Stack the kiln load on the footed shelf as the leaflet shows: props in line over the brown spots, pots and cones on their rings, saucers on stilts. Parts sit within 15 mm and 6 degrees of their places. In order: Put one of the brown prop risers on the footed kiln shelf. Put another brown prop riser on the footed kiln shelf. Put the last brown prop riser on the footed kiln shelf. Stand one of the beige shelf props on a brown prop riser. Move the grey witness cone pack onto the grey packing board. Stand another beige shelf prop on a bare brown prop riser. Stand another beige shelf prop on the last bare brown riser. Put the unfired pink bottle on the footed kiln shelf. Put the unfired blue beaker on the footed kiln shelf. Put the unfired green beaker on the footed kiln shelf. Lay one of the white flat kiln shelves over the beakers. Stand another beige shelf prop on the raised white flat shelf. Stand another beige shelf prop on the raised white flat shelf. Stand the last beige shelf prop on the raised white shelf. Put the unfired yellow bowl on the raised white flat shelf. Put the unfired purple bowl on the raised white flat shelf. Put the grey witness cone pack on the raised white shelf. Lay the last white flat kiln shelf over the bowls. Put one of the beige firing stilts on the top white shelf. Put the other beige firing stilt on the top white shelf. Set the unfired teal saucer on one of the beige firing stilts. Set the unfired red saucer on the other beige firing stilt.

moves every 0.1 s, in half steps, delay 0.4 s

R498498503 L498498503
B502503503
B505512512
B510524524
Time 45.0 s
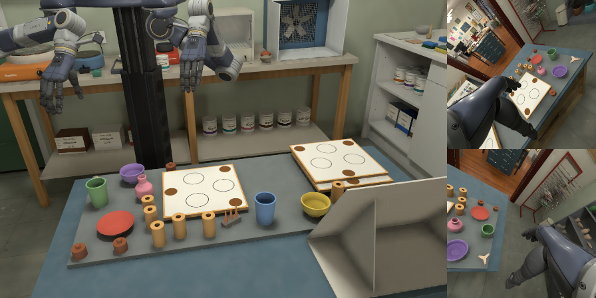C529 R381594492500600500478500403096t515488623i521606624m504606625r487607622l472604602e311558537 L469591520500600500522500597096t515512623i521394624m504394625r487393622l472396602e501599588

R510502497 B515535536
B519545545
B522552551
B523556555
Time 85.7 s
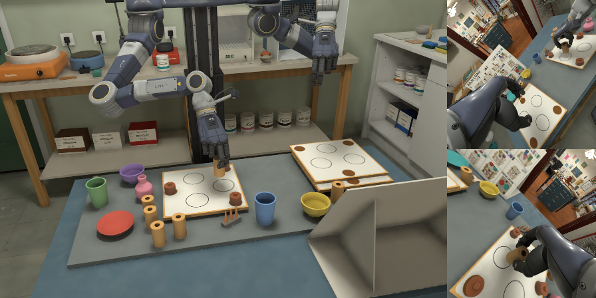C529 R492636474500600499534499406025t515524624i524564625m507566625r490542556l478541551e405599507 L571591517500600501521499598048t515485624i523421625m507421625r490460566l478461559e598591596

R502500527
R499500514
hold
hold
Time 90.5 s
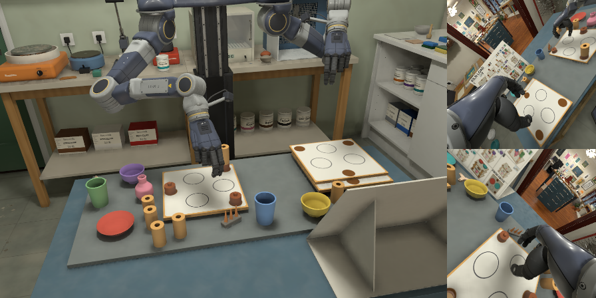C529 R490634460500600500534500406047t515515625i524578626m507578626r490540566l478539559e406595513 L584590520500600501521499598048t515485624i523421625m507421625r490460566l478461559e609591598

hold
hold
hold
hold
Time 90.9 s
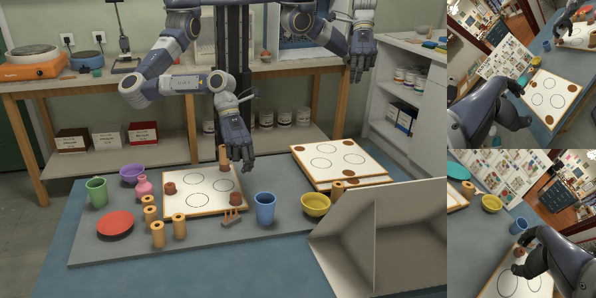C529 R508634463499600500534500406047t515515625i524578626m507578626r490540566l478539559e424595516 L602591523499600500521500598048t515485624i523421625m507421625r490460566l478461559e627591601

hold
hold
hold
hold
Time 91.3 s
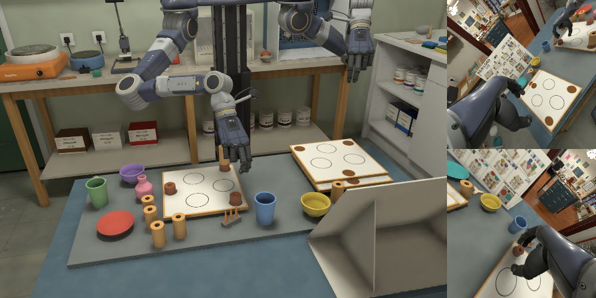C529 R506634463500600500534500406047t515515625i524578626m507578626r490540566l478539559e424595516 L600590523500600501521499598048t515485624i523421625m507421625r490460566l478461559e628591601

hold
hold
hold
hold
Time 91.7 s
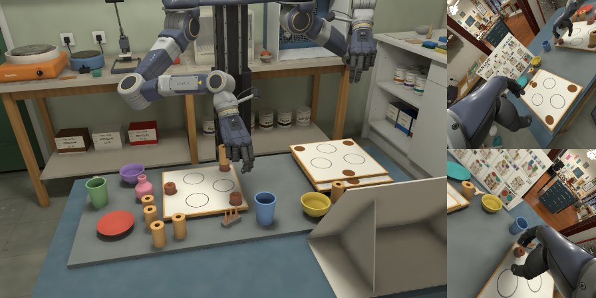C529 R507634463500600500534500406047t515515625i524578626m507578626r490540566l478539559e425595516 L601591523500600501521500598048t515485624i523421625m507421625r490460566l478461559e628591601

hold
hold
Rt500502500i500499500m500498500
R499498502t500503499m500498499
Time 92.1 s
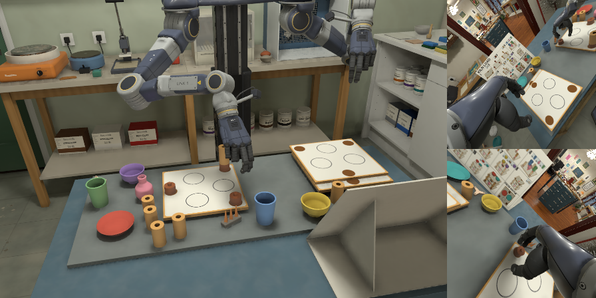C529 R507634463500600500534500406047t515515625i524578626m507578626r490540566l478539559e425595516 L601591523500600501521499598048t515485624i523421625m507421625r490460566l478461559e628591601

R499496502t501507499i499496500m499496499r500500499l500500499
R496498495500498500500t500501500i500499500m500498500r499500500l501500500
R492504484500496500500t500505500i500497500m500497500r500500499l501500499
R488510469500492500500t500500501r500500501l500500501
R485514456500488500500t500504499i500496499m500498499r500501500l500499500
R479520442500484500500t500499500i500499500m500499500r500500501l500500501
R475524429498480499500i500501500e498482489
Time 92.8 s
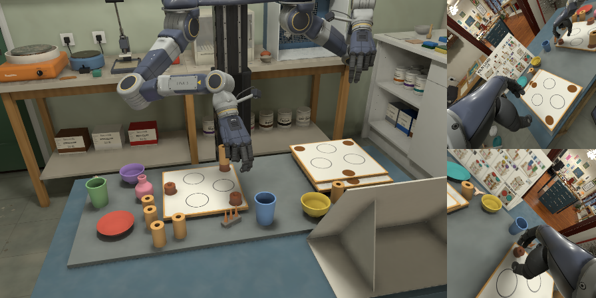C529 R507634463500600500535500406039t515520624i524575626m506575625r490540565l479539559e425595516 L601591523500600501521499598048t515485624i523421625m507421625r490460566l478461559e628591601

R475524424498478499500m500501500e503478482
R473522425498480499500
R478520436498482499500
R483516450498486499500
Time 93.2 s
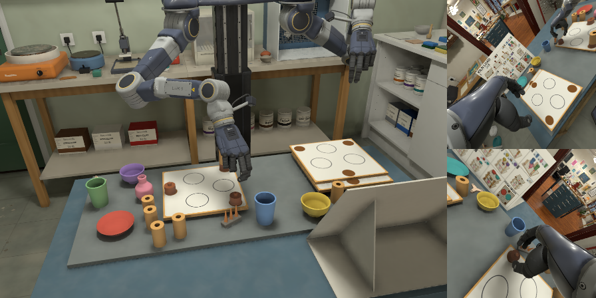C529 R504637453499600501543501410035t515522624i524572625m506573625r490540566l479539559e424594515 L601591523500600501521499598048t515485624i523421625m507421625r490460566l478461559e628591601

R488510466498490499500
R492506481498494499500
R494502491
hold
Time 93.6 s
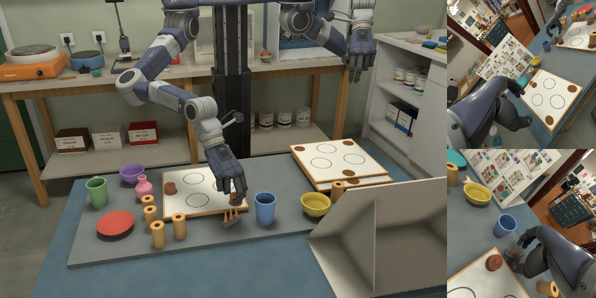C529 R499643437500600500556501417038t515521624i524574625m507574625r490540566l479539560e426590511 L601591523500600501521499598048t515485624i523421625m507421625r490460566l478461559e628591601

hold
hold
R499506504500502500500
R499514504502504501500
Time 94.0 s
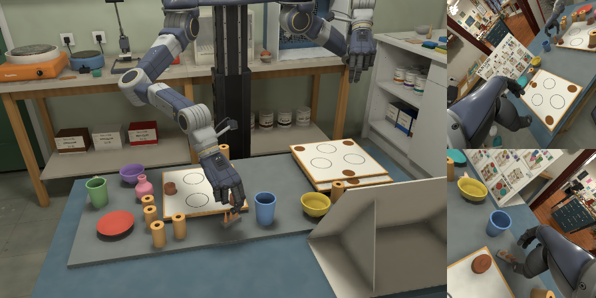C529 R498644431500600500561500420038t515521624i524574625m507574625r490540566l479539560e429589509 L601591523500600501521499598048t515485624i523421625m507421625r490460566l478461559e628591601

R499528502
R499540502500504500500e512512501
R499546502e510514503
R499544502e512514504
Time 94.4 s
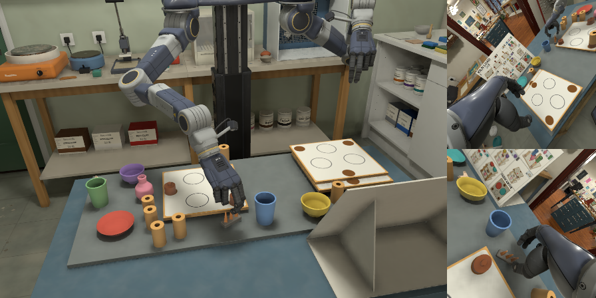C529 R498645431500600500560500420038t515521624i524574625m507574625r490540566l479539560e429590510 L601591523500600501521499598048t515485624i523421625m507421625r490460566l478461559e628591601

R499534504
R499520502
R499510502
R499502502
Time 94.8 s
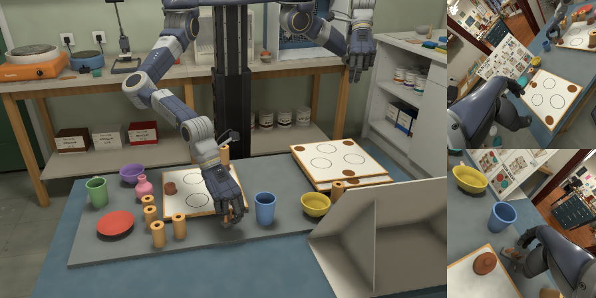C529 R498654431500600501558501418038t515521624i524574625m507574625r490540566l479539560e431592510 L601591523500600501521499598048t515485624i523421625m507421625r490460566l478461559e628591601

hold
hold
R499500502t500504500i500496500m500497500
R499502502t500505500i500495500m500496500
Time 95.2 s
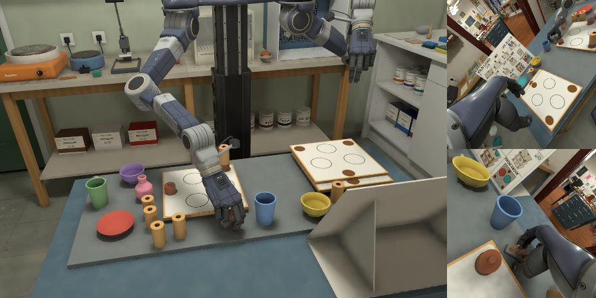C529 R498659431500600500558500418038t515521624i524574625m507574625r490540566l479539560e432594511 L601591523500600501521499598048t515485624i523421625m507421625r490460566l478461559e628591602

Rt500505500i500495500
Rt500504500i500495500m500496500
Rt500504500i500495500m500496501
Rt500504500i500495500m500496501
Rt500504500i500494500m500495500
R499498502t500504500i500494500m500494500
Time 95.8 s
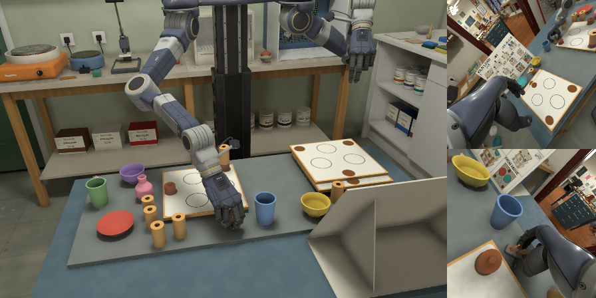C529 R498659431500600500558500418029t515525624i524569625m506570625r490540566l479539560e432594511 L601591523500600501521499598048t515485624i523421625m507421625r490460566l478461559e628591601

R499494502t500499500i500499500m500494500
R498486503t500503499i499498499m500499499
R499474504500498500500t501509497i499496498m500498498r500501498l500500498
R504464505500496500500t501515496i499494498m499497498r500500497
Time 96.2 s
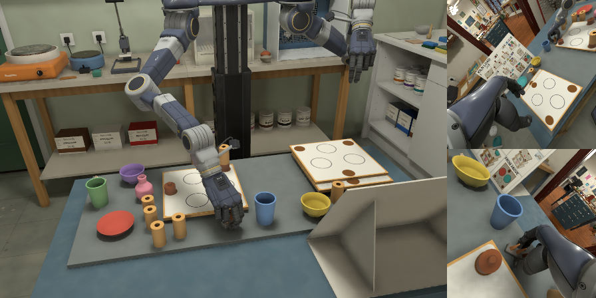C529 R498659431500600500558500418020t515529625i524564626m506565626r490540566l479539560e432594511 L601591523500600501521499598048t515485624i523421625m507421625r490460566l478461559e628591601

R510452513500492500500t501515496i499493498m499495498r500500497l501500497
R517440520500486500500t501513497r500500497
R522434527500478500500r500500497l501501497e487474490
R529438534500472500500r500500497e490474490
